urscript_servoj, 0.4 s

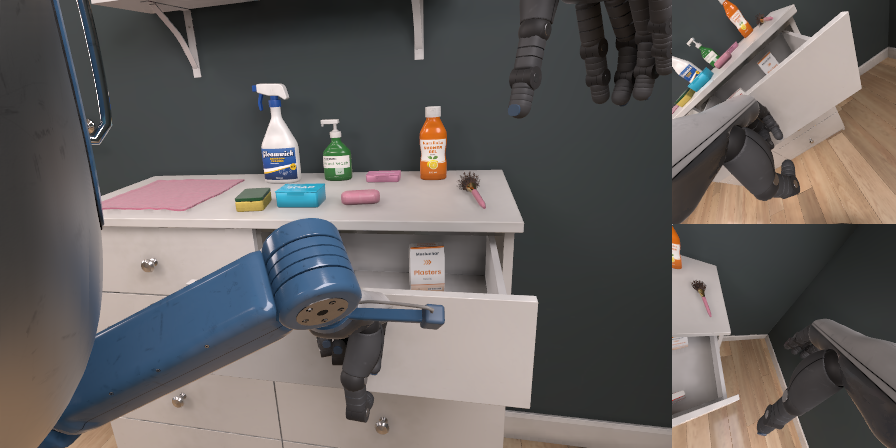R joints 99 25 -91 114 -119 89 -90, 674 34 410, 0 0 -100, 100 0 0, 136, tips 21 -15 175, 30 148 177, 6 149 178, -18 150 173, -40 147 146. L joints -14 5 -33 129 -44 -101 64, 445 139 39, 4 5 -100, -70 -71 -6, 27, tips 23 -32 155, 24 -99 156, 9 -62 105, -14 -57 94, -30 -56 84. Torso joints 421. Camera 168 -298 454, 46 83 -32, 86 -51 -7
servoj([1.7269, 0.4319, -1.5851, 1.9921, -2.0687, 1.5553, -1.5742]) # right
rq_move(0) # right
set_thumb([0.021, -0.015, 0.175]) # right
set_index([0.030, 0.148, 0.177]) # right
set_middle([0.006, 0.149, 0.178]) # right
set_ring([-0.018, 0.150, 0.173]) # right
set_little([-0.040, 0.147, 0.146]) # right
servoj([-0.2424, 0.0791, -0.5838, 2.2534, -0.7755, -1.7631, 1.1157]) # left
rq_move(205) # left
set_thumb([0.023, -0.032, 0.155]) # left
set_index([0.024, -0.099, 0.156]) # left
set_middle([0.009, -0.062, 0.105]) # left
set_ring([-0.014, -0.057, 0.094]) # left
set_little([-0.030, -0.056, 0.084]) # left
set_torso([0.421])

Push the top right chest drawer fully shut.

servoj([1.7261, 0.4308, -1.5856, 1.9905, -2.0691, 1.5547, -1.5747]) # right
servoj([-0.1702, 0.1213, -0.4532, 2.2240, -0.6419, -1.7312, 1.0625]) # left
rq_move(203) # left
set_index([0.023, -0.102, 0.157]) # left
